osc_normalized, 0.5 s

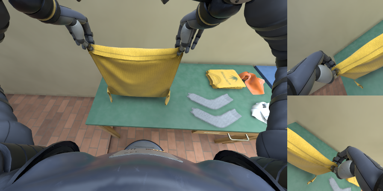R 435 -107 1216, 4 0 -100, 100 -1 4, 0, tips 17 43 122, 22 58 126, 4 57 124, -12 53 122, -27 55 109. L 438 214 1215, 4 0 -100, -100 0 -4, 0, tips 17 -48 120, 16 -62 125, 3 -57 124, -12 -54 122, -27 -56 109. Base. Head 3 58. Camera 119 4 1419, 53 3 -85, 5 -100 0

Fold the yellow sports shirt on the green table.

[-0.168, 0.003, 0.196, 0.000, 0.000, 0.000, 1.00, 0.000, 0.000, 0.000, 0.000, 0.000, 0.000, 0.000, 0.000, 0.000, 0.000, 0.000, 0.000, 0.000, 0.000, 0.000, -0.166, -0.002, 0.202, 0.000, 0.000, 0.000, 1.00, 0.000, 0.000, 0.000, 0.000, 0.000, 0.000, 0.000, 0.000, 0.000, 0.000, 0.000, 0.000, 0.000, 0.000, 0.000, 0.000, 0.000, 0.000, 0.000, 0.000]
